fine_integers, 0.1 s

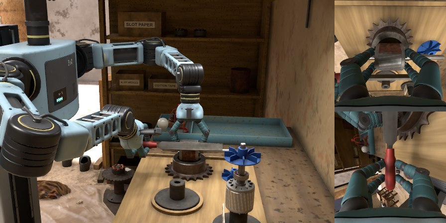R 343 33 921, 8 78 -62, 6 -62 -78, 15, tips 18 -15 130, 19 16 130, -19 17 130, -19 -17 130. L 485 90 907, 3 -14 -99, 100 5 2, 60, tips 19 38 131, 19 -39 131, -19 -39 131, -19 38 131. Camera 605 -1007 1346, -17 94 -29, 98 17 0
34277,3256,92055,-22383,-224,-1243,1489,1840,-1536,12955,1857,1573,12995,-1857,1690,12997,-1857,-1690,13035,48487,9035,90733,20819,21913,-1247,6043,1861,3753,13053,1857,-3910,13125,-1857,-3899,13125,-1857,3774,13130

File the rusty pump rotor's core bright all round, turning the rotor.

32998,4528,93534,-25493,-394,-1843,0,1844,1582,11153,1857,-3019,8998,-1857,-3068,8679,-1857,3109,8792,48437,9603,91033,18994,19962,-4282,4583,1856,-369,11510,1857,1976,10023,-1857,1995,9927,-1857,-2061,10019
